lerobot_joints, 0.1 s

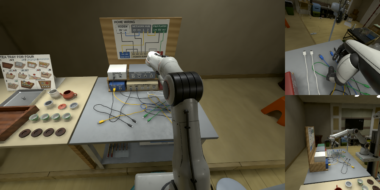R joints -6 35 73 -73 120 115, 651 -96 104, 18 -23 -96, -78 -63 1, 15, tips 24 40 155, 25 92 156, 9 62 106, -14 57 94, -30 55 85. Torso joints 378. Base. Head -2 42. Camera 26 154 651, 74 -3 -67, -3 -100 0
{"j1.pos": -5.6, "j2.pos": 35.0, "j3.pos": 72.9, "j4.pos": -73.1, "j5.pos": 120.1, "j6.pos": 114.6, "grip.pos": 11, "thumb_x.pos": 24.1, "thumb_y.pos": 40.5, "thumb_z.pos": 154.8, "index_x.pos": 24.6, "index_y.pos": 92.1, "index_z.pos": 156.1, "middle_x.pos": 9.1, "middle_y.pos": 62.1, "middle_z.pos": 105.6, "ring_x.pos": -14.0, "ring_y.pos": 56.8, "ring_z.pos": 93.5, "little_x.pos": -30.0, "little_y.pos": 55.3, "little_z.pos": 84.8, "t1.pos": 377.7, "forward.pos": 0.0, "left.pos": 0.0, "turn_left.pos": 0.0, "pan.pos": -2.0, "tilt.pos": 41.9}

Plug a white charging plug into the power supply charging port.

{"j1.pos": -0.7, "j2.pos": 41.0, "j3.pos": 64.1, "j4.pos": -76.0, "j5.pos": 126.9, "j6.pos": 113.3, "grip.pos": 11, "thumb_x.pos": 24.8, "thumb_y.pos": 40.6, "thumb_z.pos": 154.7, "index_x.pos": 24.6, "index_y.pos": 92.2, "index_z.pos": 156.0, "middle_x.pos": 9.1, "middle_y.pos": 62.1, "middle_z.pos": 105.7, "ring_x.pos": -14.1, "ring_y.pos": 57.1, "ring_z.pos": 93.0, "little_x.pos": -30.4, "little_y.pos": 55.0, "little_z.pos": 84.8, "t1.pos": 377.7, "forward.pos": 0.0, "left.pos": -0.1, "turn_left.pos": 0.0, "pan.pos": -2.0, "tilt.pos": 41.9}
